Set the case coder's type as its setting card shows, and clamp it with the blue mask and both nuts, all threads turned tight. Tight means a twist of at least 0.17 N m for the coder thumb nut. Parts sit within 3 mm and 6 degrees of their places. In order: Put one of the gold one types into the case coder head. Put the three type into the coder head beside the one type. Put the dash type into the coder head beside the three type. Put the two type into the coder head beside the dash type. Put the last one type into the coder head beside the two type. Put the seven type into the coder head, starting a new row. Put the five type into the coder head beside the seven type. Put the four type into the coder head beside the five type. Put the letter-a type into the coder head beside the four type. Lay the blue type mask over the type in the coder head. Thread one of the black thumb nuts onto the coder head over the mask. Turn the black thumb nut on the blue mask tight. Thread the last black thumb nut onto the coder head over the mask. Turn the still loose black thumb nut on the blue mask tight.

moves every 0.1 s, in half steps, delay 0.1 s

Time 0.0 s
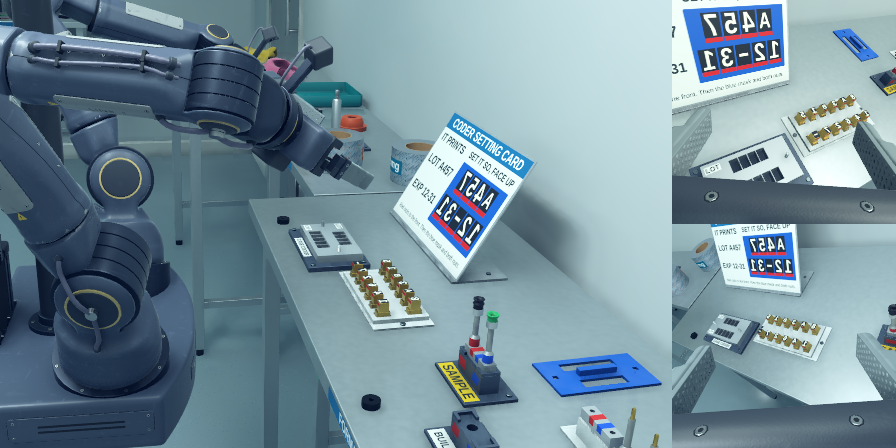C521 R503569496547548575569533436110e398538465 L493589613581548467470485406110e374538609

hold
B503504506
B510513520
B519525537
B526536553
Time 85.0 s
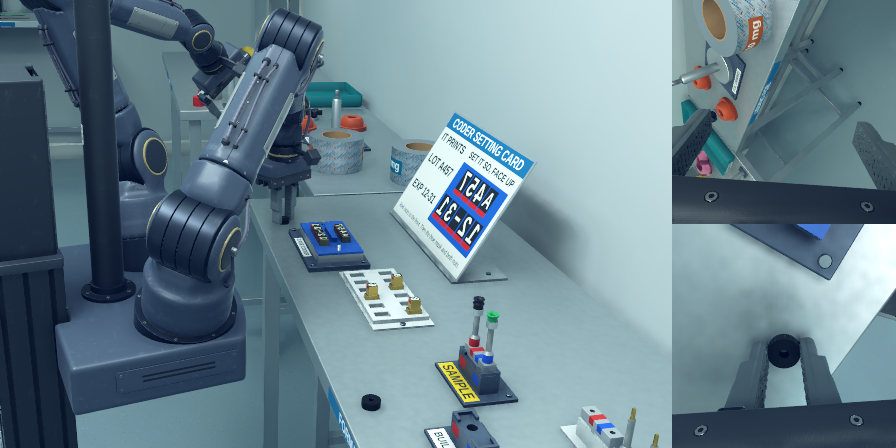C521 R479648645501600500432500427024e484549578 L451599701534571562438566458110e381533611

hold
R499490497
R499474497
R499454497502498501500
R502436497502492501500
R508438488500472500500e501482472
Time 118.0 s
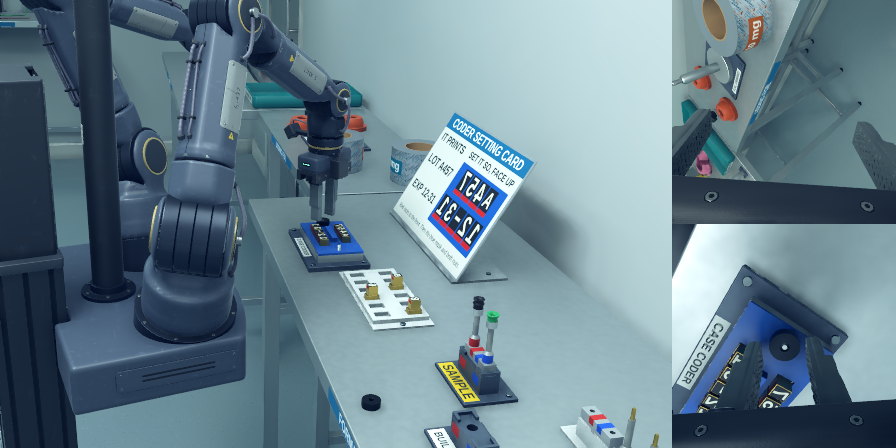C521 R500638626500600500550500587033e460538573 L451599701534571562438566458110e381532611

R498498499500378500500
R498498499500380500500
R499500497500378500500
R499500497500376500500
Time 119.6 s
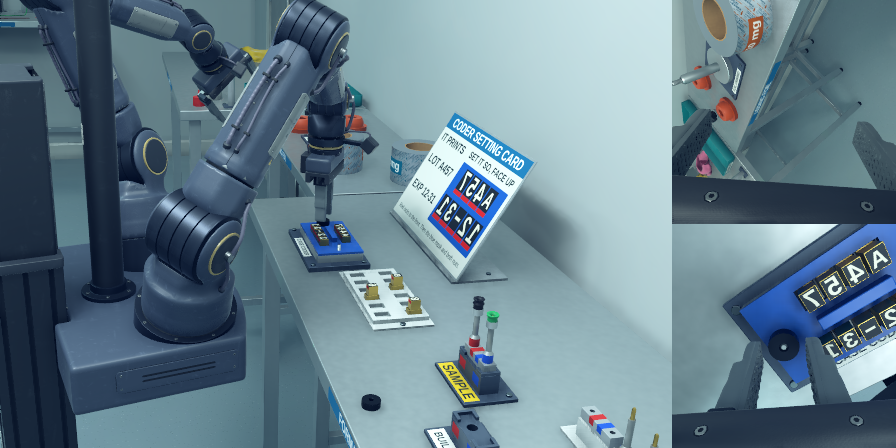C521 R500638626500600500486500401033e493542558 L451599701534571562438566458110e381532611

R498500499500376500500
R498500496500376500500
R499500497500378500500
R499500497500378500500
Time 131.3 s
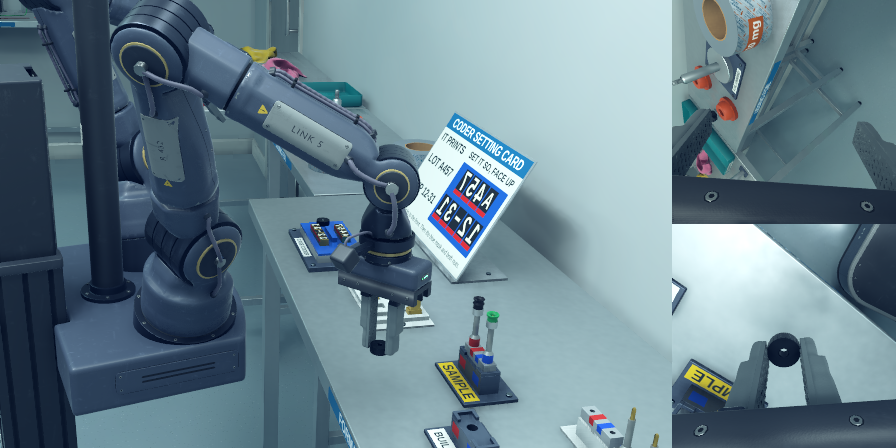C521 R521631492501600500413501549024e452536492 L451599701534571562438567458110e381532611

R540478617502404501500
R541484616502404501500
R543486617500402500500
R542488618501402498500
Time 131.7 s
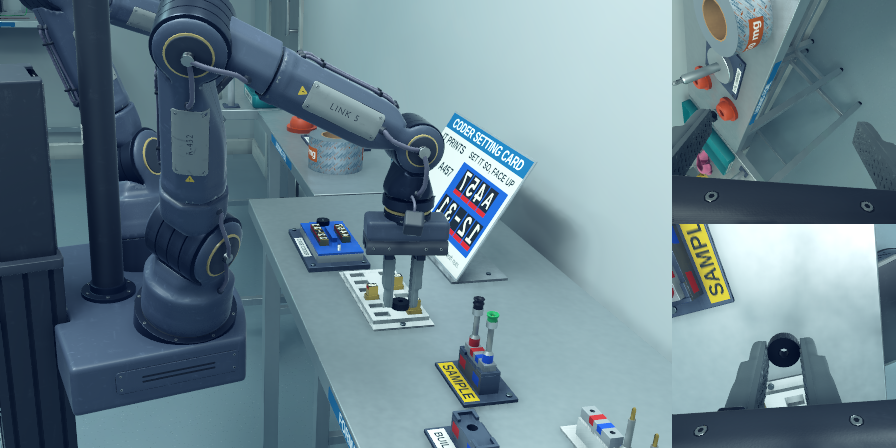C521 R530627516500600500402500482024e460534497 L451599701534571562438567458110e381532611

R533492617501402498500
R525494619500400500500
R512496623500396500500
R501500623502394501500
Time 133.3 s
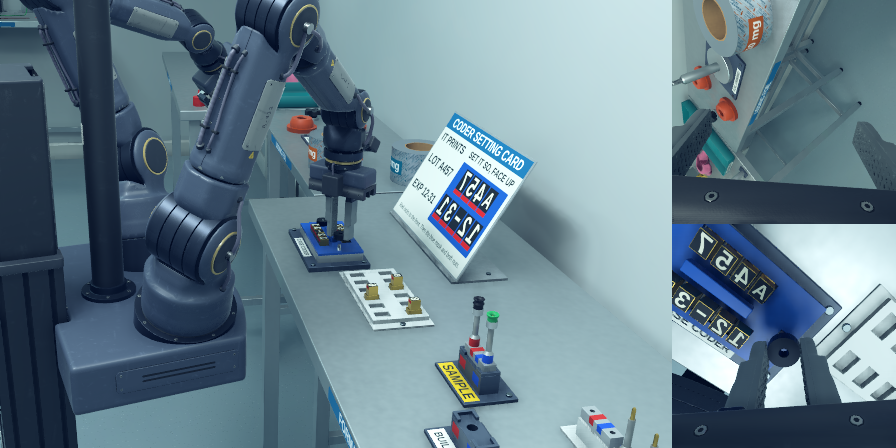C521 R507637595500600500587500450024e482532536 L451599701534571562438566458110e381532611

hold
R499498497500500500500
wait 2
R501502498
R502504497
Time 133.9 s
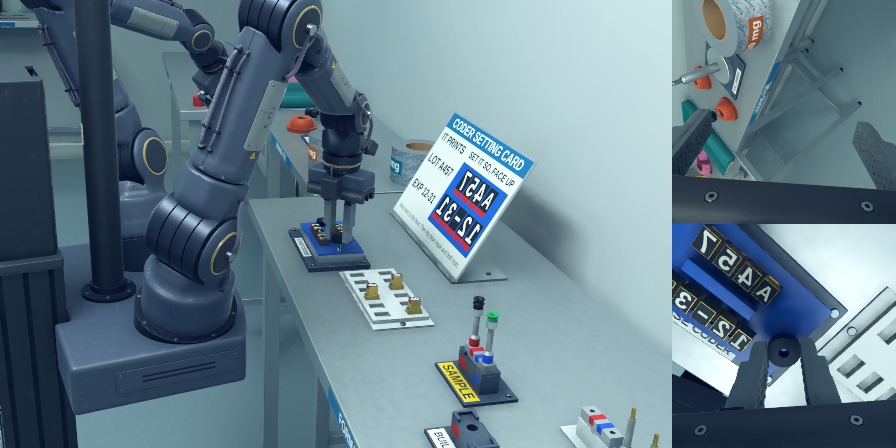C521 R507637595500600500587500450024e483533537 L451599701534571562438566458110e381532611

R502506497
R499508497e510504499
R498508499e513506499
R498508499e513506499
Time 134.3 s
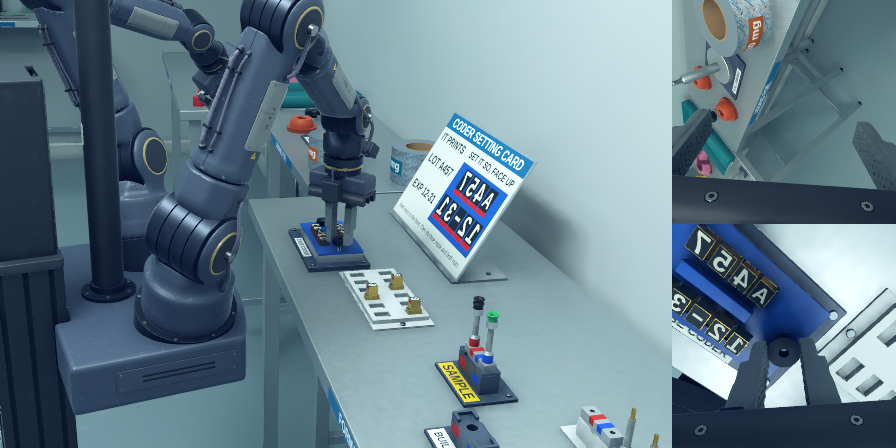C521 R508638595500600500587500450024e484533537 L451599701534571562438566458110e381532611

R498510499e512504500
R499510497e512504500
R501506498e507504500
hold
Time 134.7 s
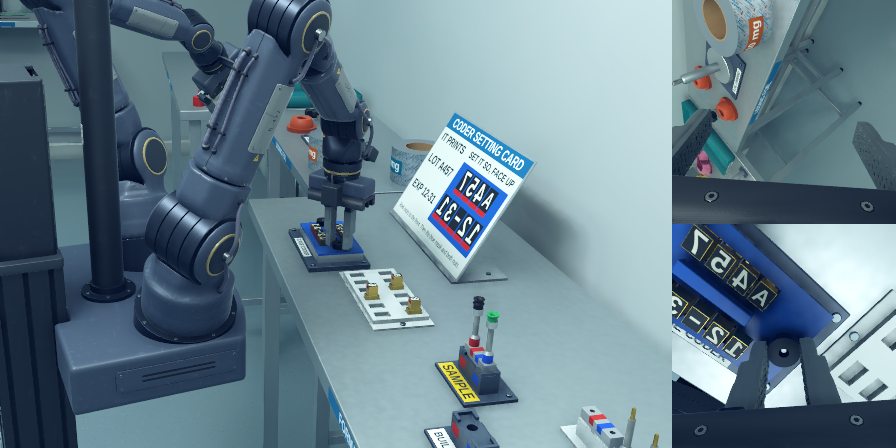C521 R507640595500600500587500450024e486534537 L451599701534571562438567458110e381532611

hold
hold
R498504499500550500500
R498502499500600500500
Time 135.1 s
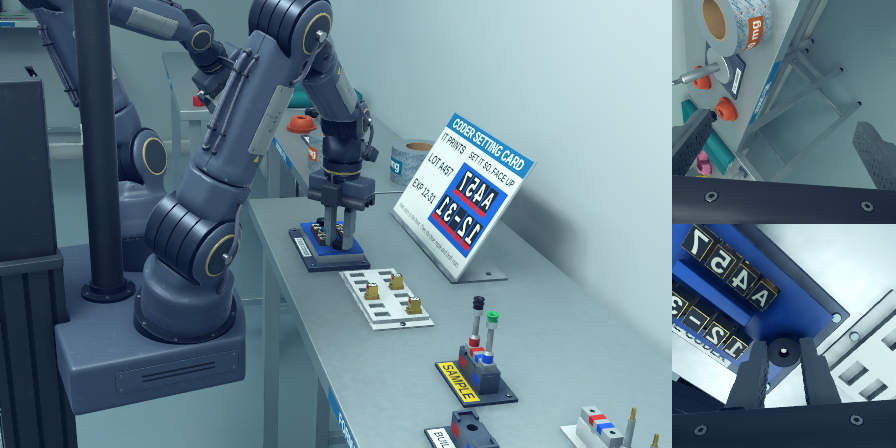C521 R507640595500600500587500450024e487534537 L451599701534571562438567458110e381532611

R500500500500624500500
R500500500500626500500
R500500500500628500500e473492523
R500500500500628500500
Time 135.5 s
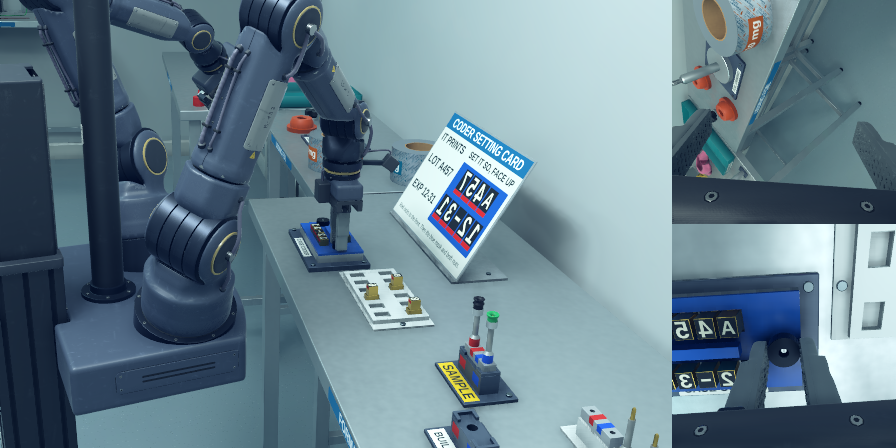C521 R507640595500600500515500401024e483533539 L451599701534571562438566458110e381533611

R500500500498624499500
R502500501500626500500
R502500501500626500500
R502500501500622500500e470496528
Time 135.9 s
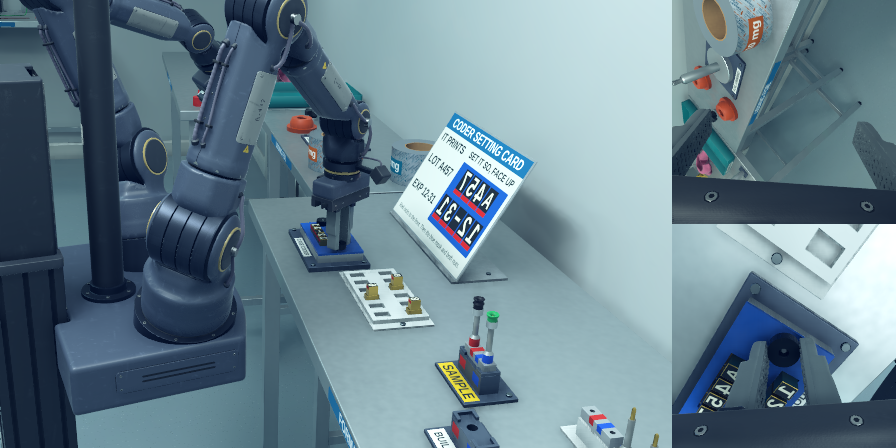C521 R507640596500600500431500427024e478532543 L451599701534571562438566458110e381532611

R502500501498622499500
R503500499498626499500
R503500499500626500500
R503500499501624498500
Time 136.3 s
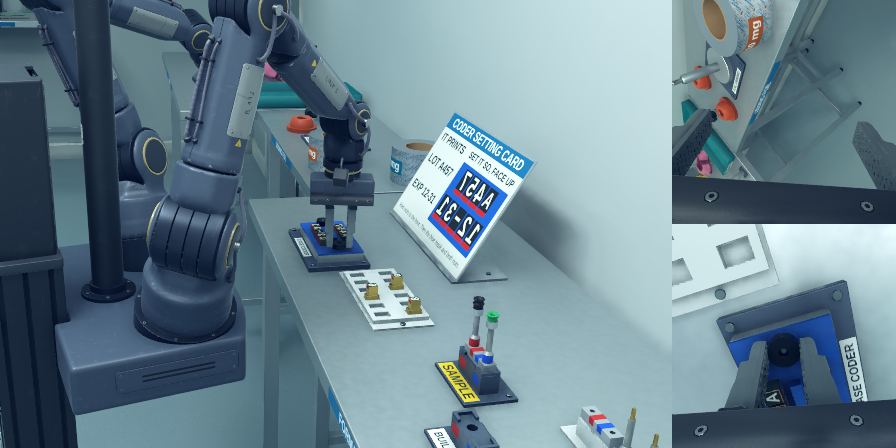C521 R508640596500600500400500508024e471531549 L451599701534571562438566458110e381532611

R503500499501624498500e461502537
R503500499500624500500
R502500497500624500500
R502500497501624498500
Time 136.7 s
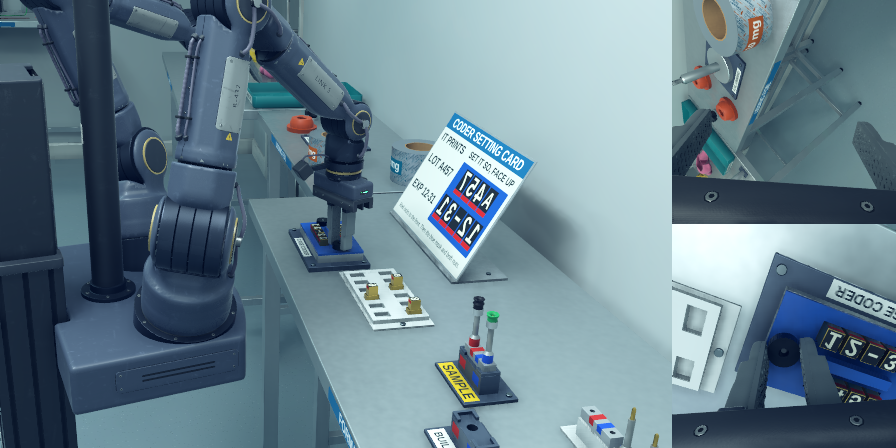C521 R508640596499600500444500583024e464531555 L451599701534571562438566458110e381532611

R502500497499624497500e453514546
R502500497498624499500
R502500497500626500500
R499500497500626500500e450526554
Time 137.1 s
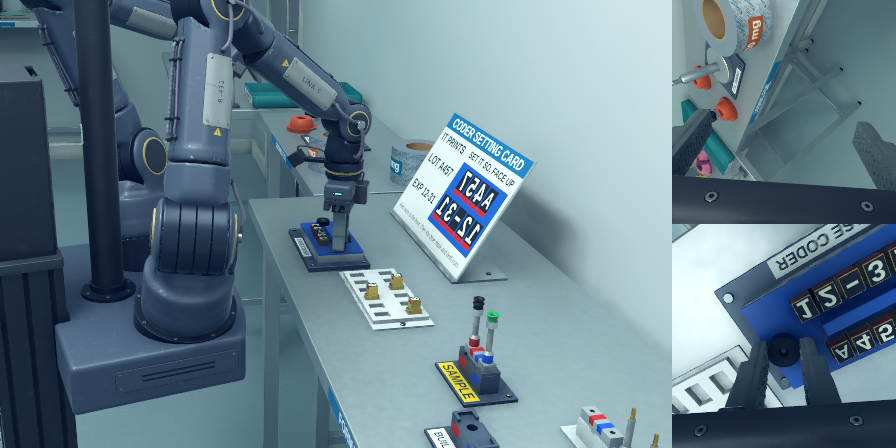C521 R508640595500600500518500598024e455534563 L451599701533571562438566458110e381532611

R499500497498624499500
R499500497498626499500
R499500497498628499500
R499500497498626499500
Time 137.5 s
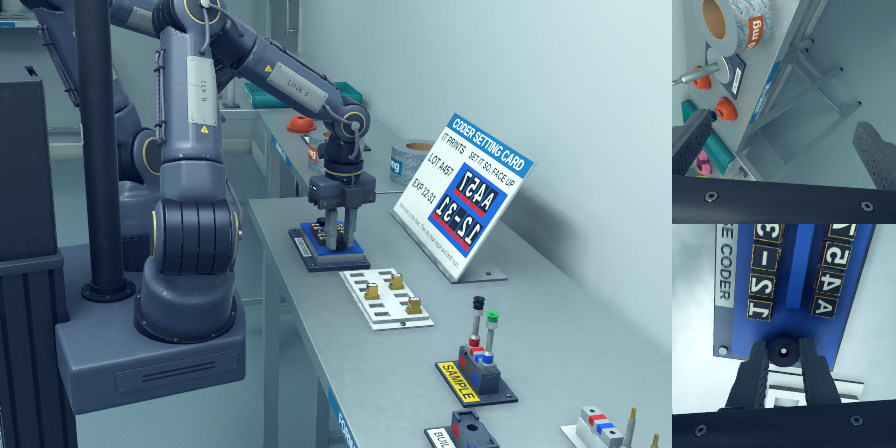C521 R508640595500600500593500536024e446539574 L451599701534571562438566458110e381532611

R499500497500622500500
R498500499501624498500e461552556
R498498499498624499500 Le495502504
R498498499498616499500
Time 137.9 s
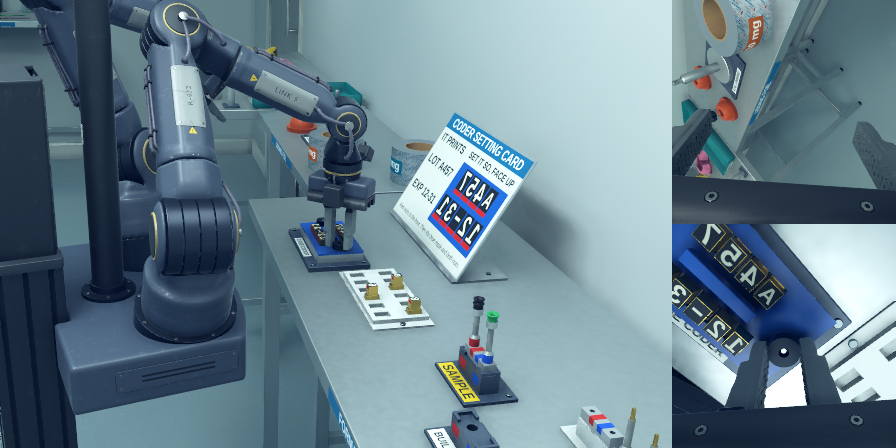C521 R507640595500600500586500449024e438548585 L451599701534571562438566458110e381532611

R500498500500574500500
R501498498500528500500
hold
hold
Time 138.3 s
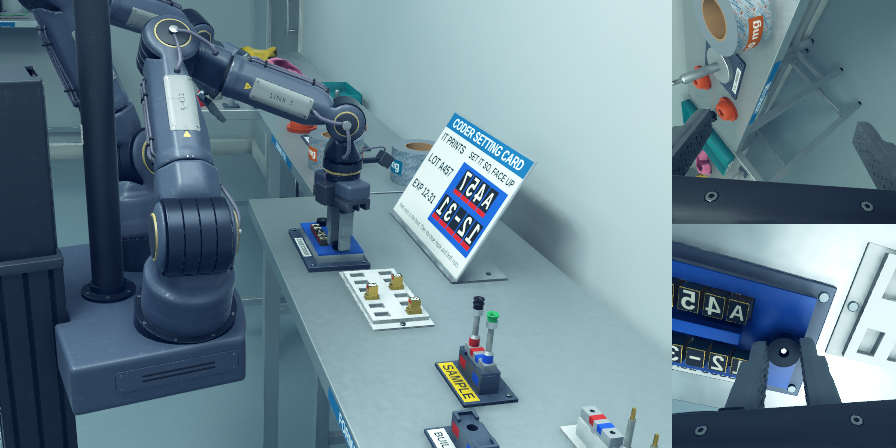C521 R507640595500600500556500417024e434556591 L451599701534571562438566458110e380533611

R501498498501500498510
R501498498501500498505
hold
hold
hold
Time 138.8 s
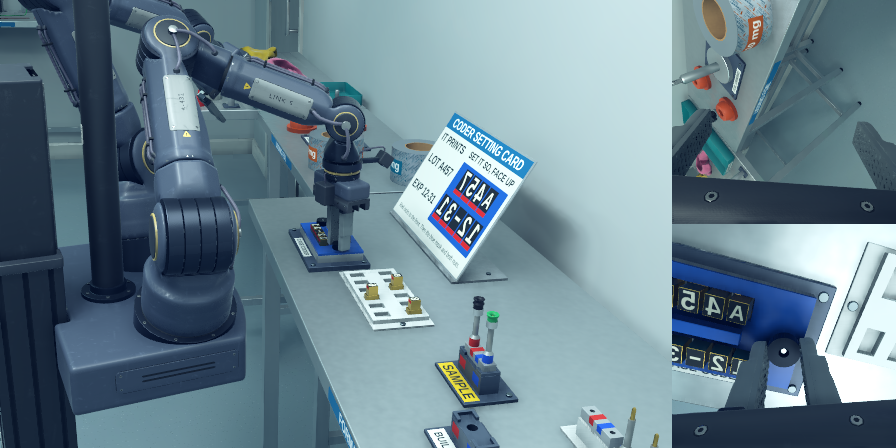C521 R507640595500600500556500417024e434556591 L451599701534571562438566458110e380533611

hold
R498498499500496500500
R498488499500476500500
R501480498500450500500
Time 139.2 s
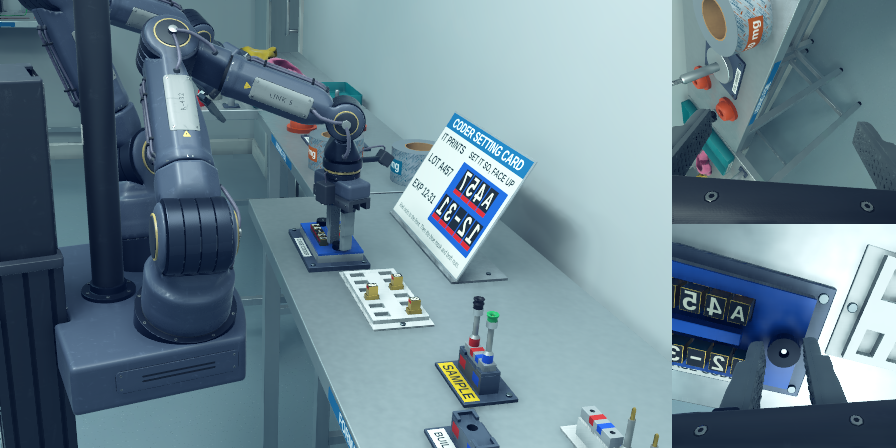C521 R507640595500600500557500418029e434556591 L451599701534571562438566458110e380533611

R501484498500418500500
R501492498500392500500
R501498498500376500500
R499498497500376500500e532458452
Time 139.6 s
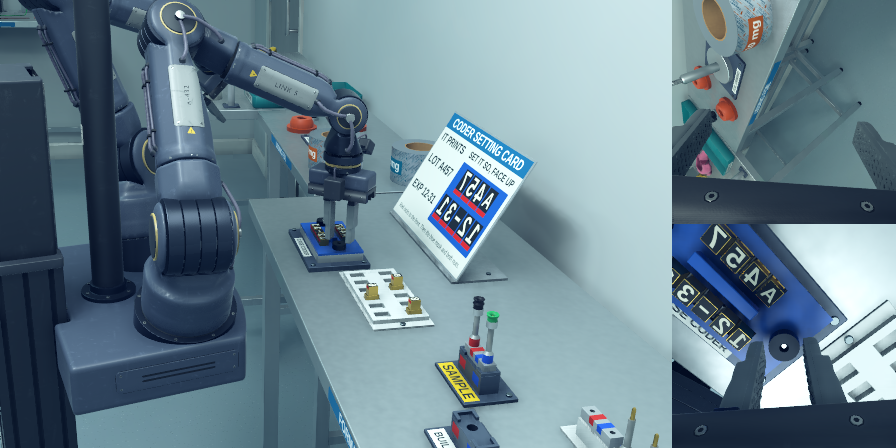C521 R508637596500600500595500469029e437548583 L451599701534571562438566458110e380533611

R499498497500374500500
R499500497500378500500
R499500497500376500500
R498498499500376500500
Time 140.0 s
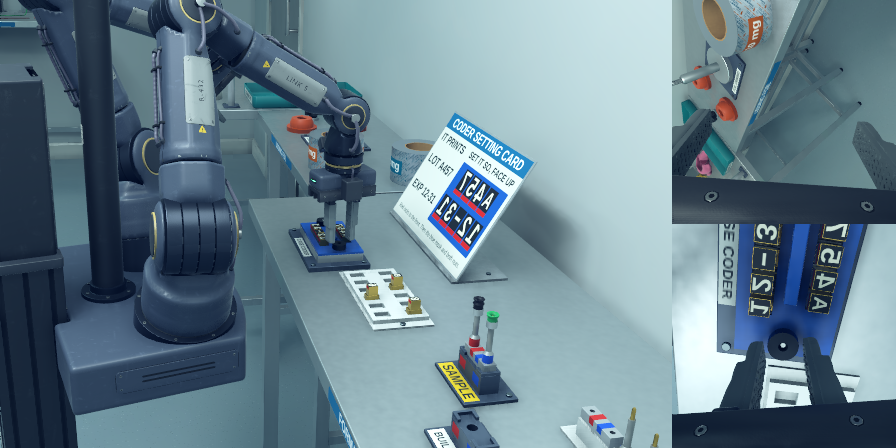C521 R508637596500600500583500556029e444539573 L451599701534571562438566458110e380533611

R498498499500376500500
R501498498500374500500e542480454
R501500498500376500500
R498500499500378500500
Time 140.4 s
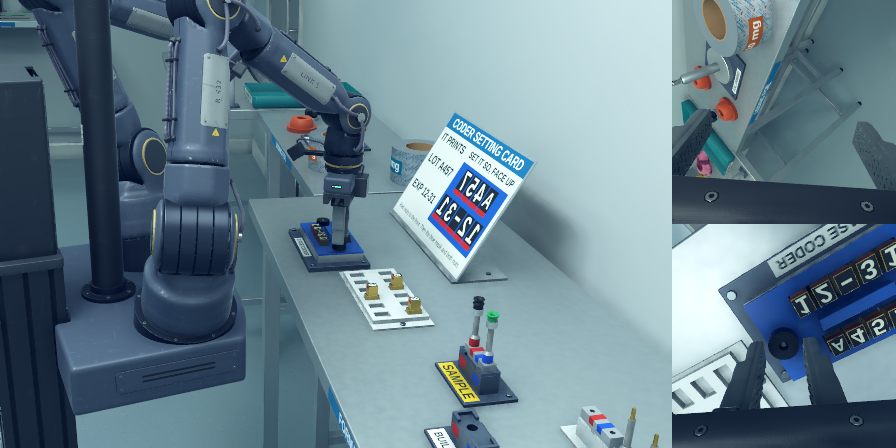C521 R508637596500600500508500600029e454533561 L451599701534571562438566458110e380533611

R498498499500376500500
R499498497500378500500
R499500497500376500500e535496468
R499500497500374500500
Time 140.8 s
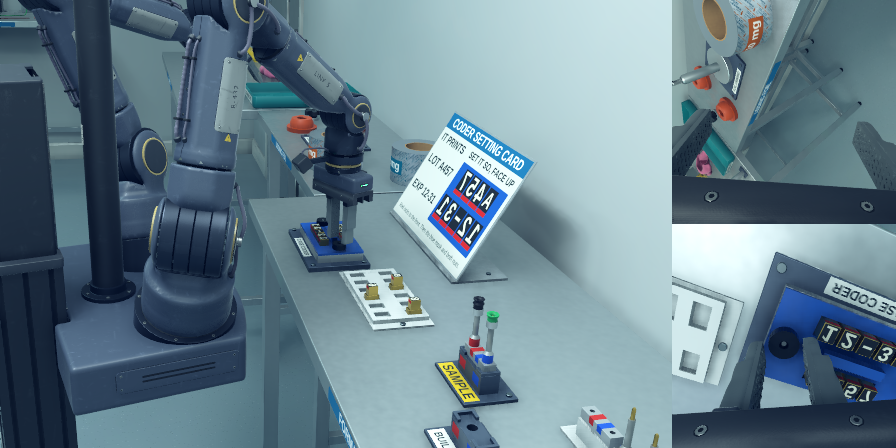C521 R508637596500600500427500568029e463531552 L451599701534571562438566458110e380533611

R498498499500376500500
R498498499500376500500
R499500497500378500500
R499500497500374500500e527502482
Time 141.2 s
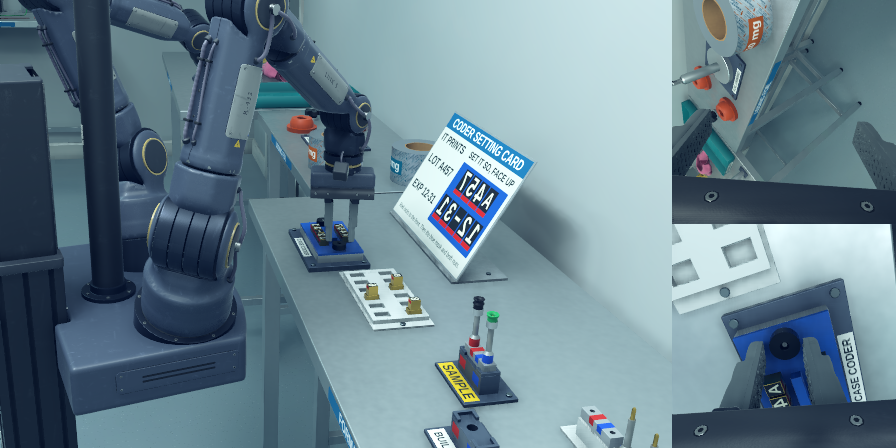C521 R508637596500600500400500497029e471530546 L451599701534571562438566458110e380533611

R498500499500378500500
R497498501500378500500
R499498497500374500500
R501498498500376500500
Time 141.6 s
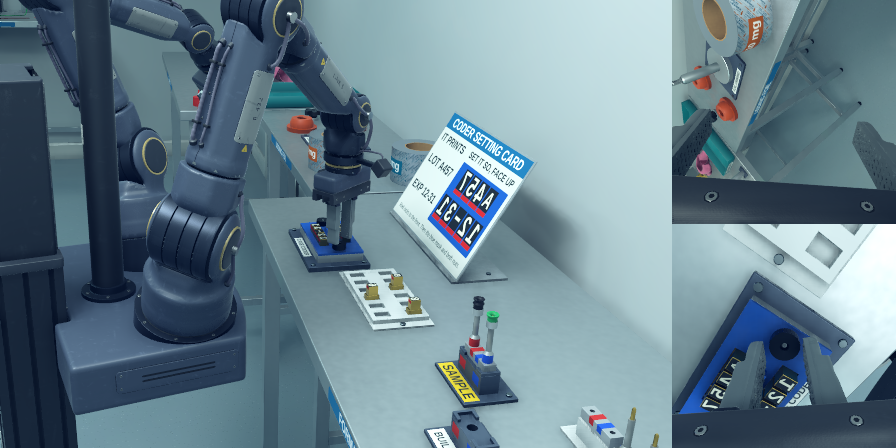C521 R508637596500600500449500414029e476531542 L451599701534571562438566458110e380532611

R498500499500374500500e519506486
R498500499500374500500
R498502499500378500500
R499504497500382500500
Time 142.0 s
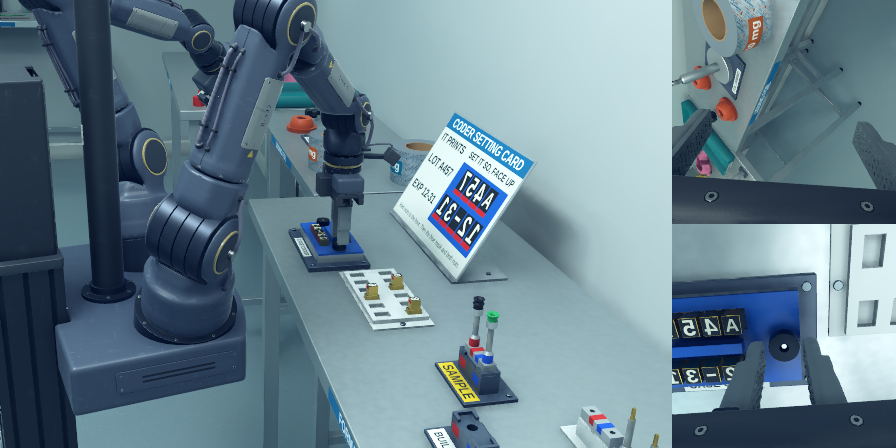C521 R508637596500600500536500407029e481532539 L451599701534571562438566458110e380533611

R498510499500400500500
R498514499500428500500
R498510499500462500500
R498504499502486501485
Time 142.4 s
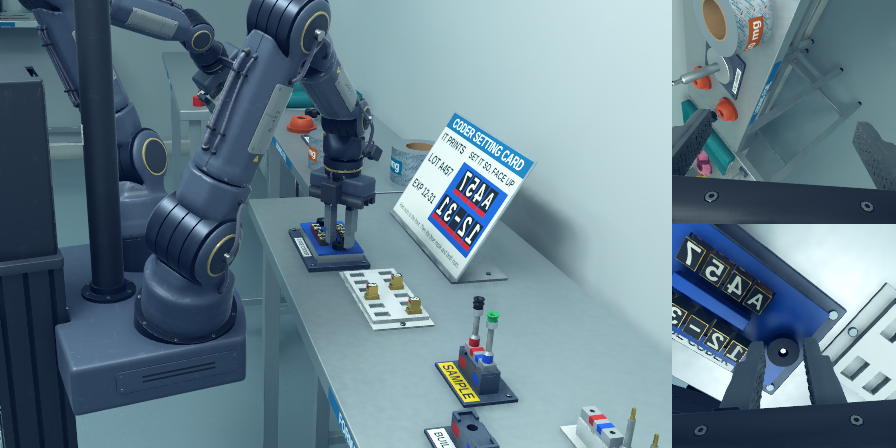C521 R508640596500600499585499447029e486534537 L451599701534571562438566458110e380533611

hold
hold
hold
hold
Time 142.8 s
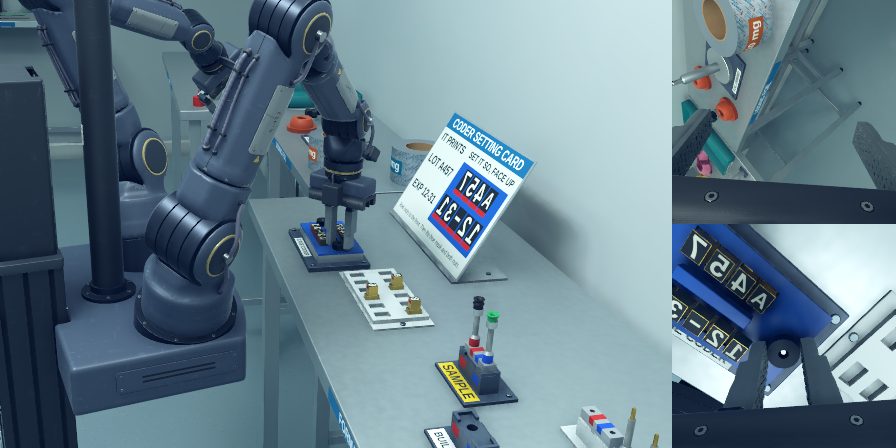C521 R508640596500600500586500449025e486534537 L451599701534571562438566458110e380533611

R501500498
R501500498500510500500
R501500498498550499500e487494513
R501500498498596499500
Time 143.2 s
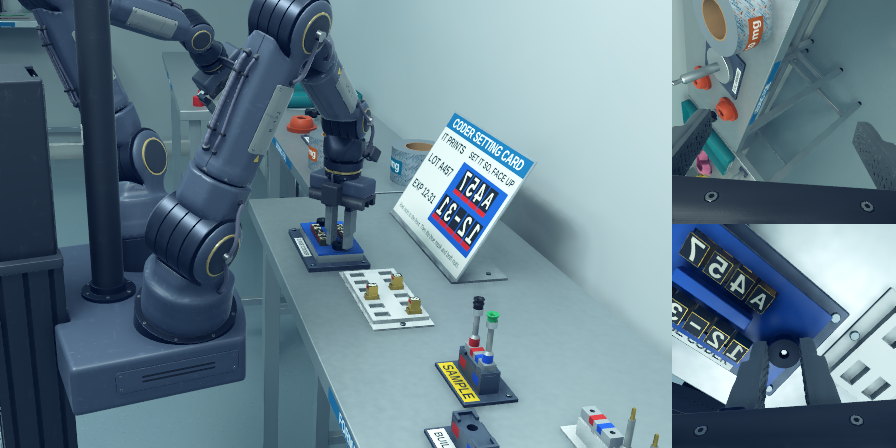C521 R508640596500600500583500444023e486534537 L451599701534571562438566458110e380533611

R501500498501620498500
R501500498501624498500
R499500497500624500500e474494521
R498500499500626500500
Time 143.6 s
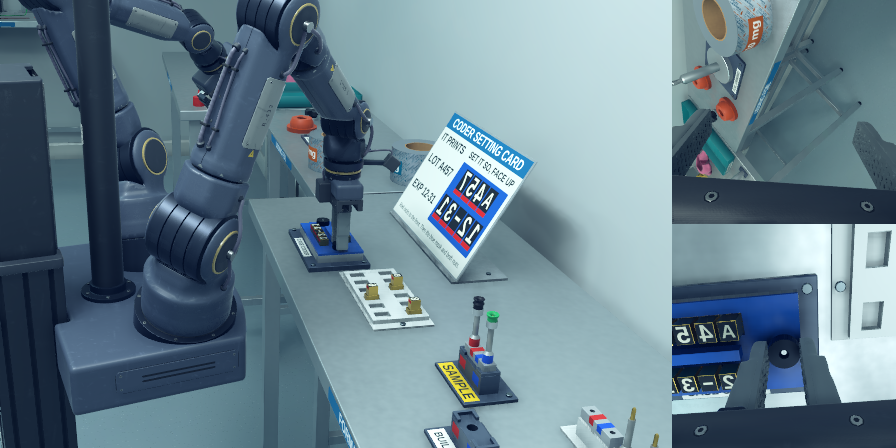C521 R508640596500600500513500401023e482533540 L451599701534571562438566458110e380533611

R498500499498624499500
R500500500500624500500
R500500500500622500500e472496525
R500500500500624500500
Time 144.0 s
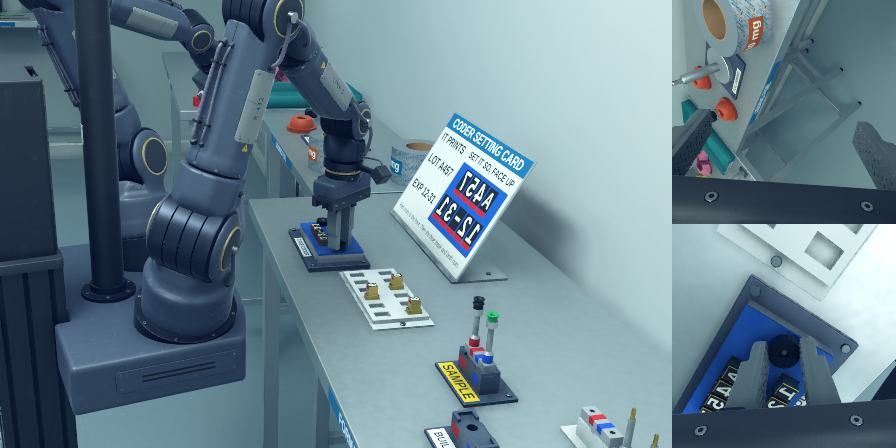C521 R508640595500600500431500428023e477531544 L451599701534571562438566458110e380533611

R500500500500624500500
R500500500500622500500
R500500500500622500500e464500534
R500500500500626500500
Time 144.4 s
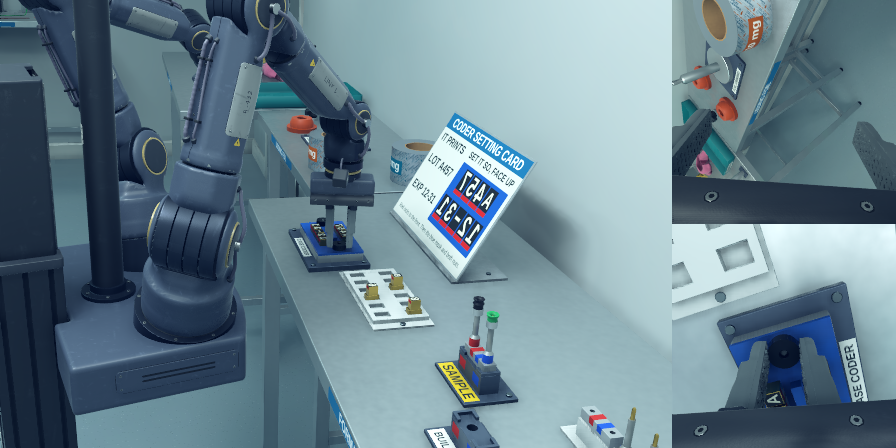C521 R507640595500600500400500497023e471531549 L451599701534571562438566458110e380533611

R502500501498622499500
R502500501498622499500
R502500501501622498500e456510541
R503500499501622498500
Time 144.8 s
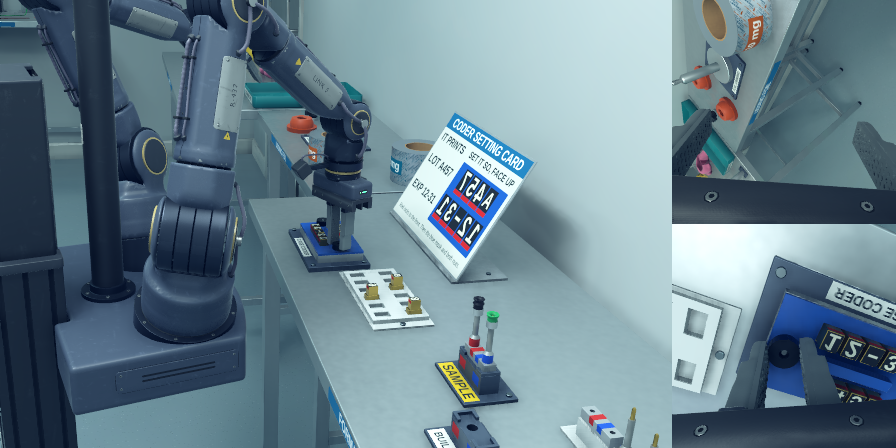C521 R507640595499600499444500583023e463531556 L451599701534571562438566458110e380532611

R503500499501626498500
R503500499499624497500
R503500499498624499500e451526556
R501500498500624500500
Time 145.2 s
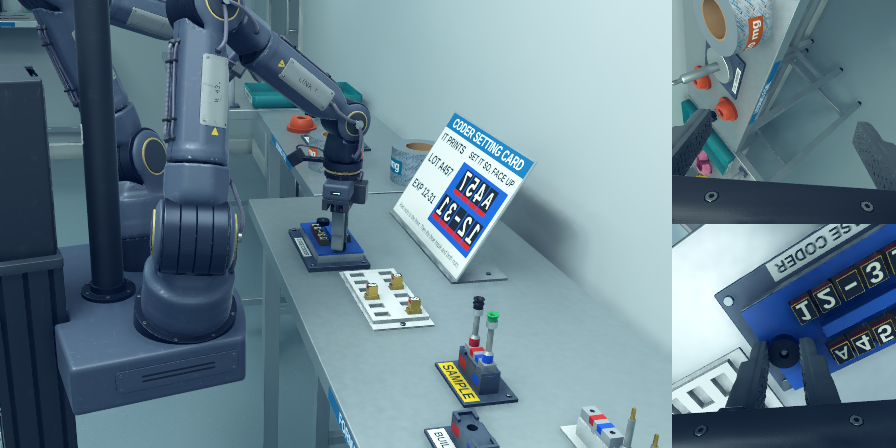C521 R507640596500600500530500595023e453534565 L451599701534571562438566458110e380533611

R501500498501624498500
R501500498498624499500
R501500498498626499500e458544561
R501502498498626499500
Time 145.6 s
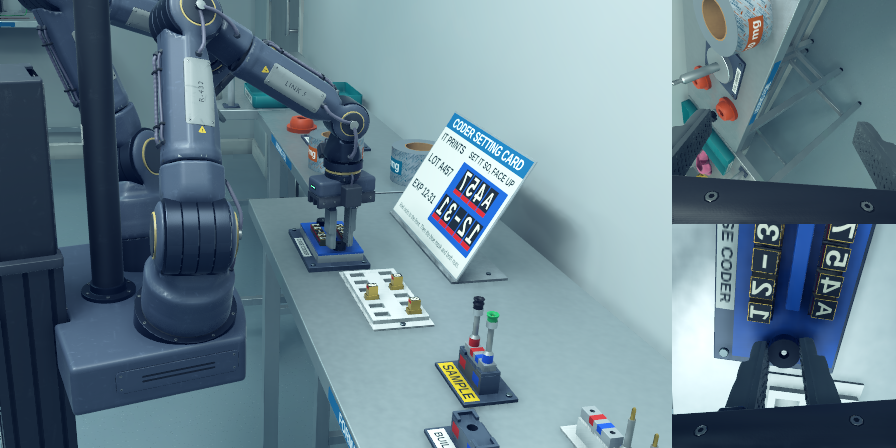C521 R507640596500600500588500547023e444541576 L451599701534571562438566458110e380533611

R501502498498622499500
R501502498501626498500
R501502498501626498500e470556550
R501502498500614500500
